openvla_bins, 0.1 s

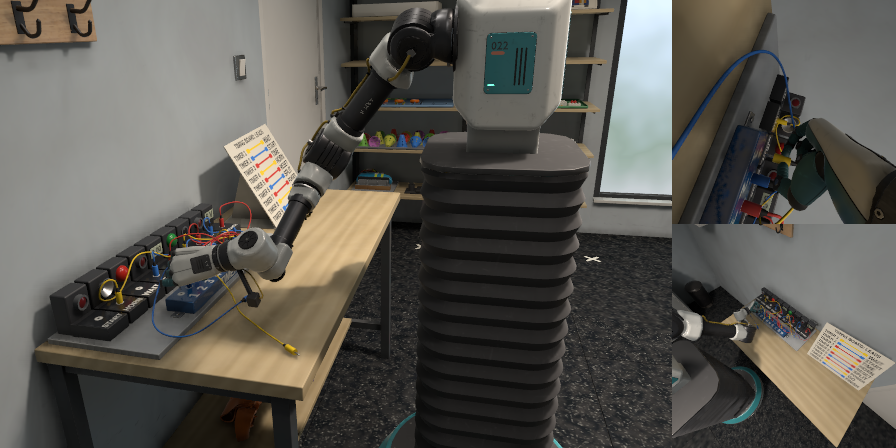R -356 119 1192, -58 18 79, -77 17 -61, 1, tips 18 35 106, 20 57 108, 7 45 62, -10 43 55, -22 42 51. Base. Camera 1307, -3 -94 -34

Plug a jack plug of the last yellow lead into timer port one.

128 128 128 128 128 128 1 128 128 128 128 128 128 128 128 128 128 128 128 128 128 128 128 128 128
